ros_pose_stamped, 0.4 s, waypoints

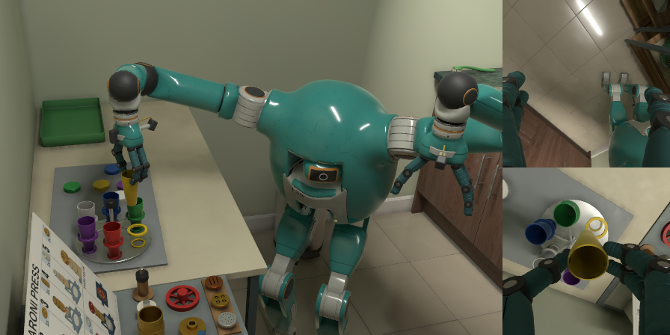R 512 -370 980, -1 0 -100, 34 94 -1, 36, tips 0 -26 145, 12 26 146, -12 27 146. L 446 341 1092, 0 0 -100, 0 -100 0, 126, tips 0 75 145, 12 -74 147, -12 -74 147. Base. Camera 1511 384 1692, -80 -34 -49, -42 91 5
right_pose: {position: {x: 0.5123, y: -0.3705, z: 0.9799}, orientation: {x: -0.175, y: -0.985, z: 0.003, w: 0.004}}
right_gripper: {position: 0.0358}
right_thumb: {thumb_x: 0.0000, thumb_y: -0.0262, thumb_z: 0.1451}
right_index: {index_x: 0.0115, index_y: 0.0261, index_z: 0.1461}
right_middle: {middle_x: -0.0115, middle_y: 0.0272, middle_z: 0.1463}
left_pose: {position: {x: 0.4465, y: 0.3407, z: 1.0924}, orientation: {x: -1.000, y: 0.000, z: -0.001, w: 0.002}}
left_gripper: {position: 0.1261}
left_thumb: {thumb_x: 0.0000, thumb_y: 0.0751, thumb_z: 0.1454}
left_index: {index_x: 0.0115, index_y: -0.0741, index_z: 0.1465}
left_middle: {middle_x: -0.0115, middle_y: -0.0741, middle_z: 0.1465}
base: {forward: 0.0000, left: 0.0000, turn_left: 0.000}

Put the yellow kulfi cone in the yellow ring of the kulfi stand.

right_pose: {position: {x: 0.5225, y: -0.3509, z: 0.9307}, orientation: {x: -0.173, y: -0.985, z: -0.002, w: 0.003}}
right_gripper: {position: 0.0210}
right_thumb: {thumb_x: 0.0000, thumb_y: -0.0202, thumb_z: 0.1441}
right_index: {index_x: 0.0115, index_y: 0.0219, index_z: 0.1452}
right_middle: {middle_x: -0.0115, middle_y: 0.0220, middle_z: 0.1454}
left_pose: {position: {x: 0.4458, y: 0.3405, z: 1.0923}, orientation: {x: -1.000, y: 0.000, z: 0.000, w: 0.000}}
base: {forward: 0.0001, left: 0.0000, turn_left: 0.000}
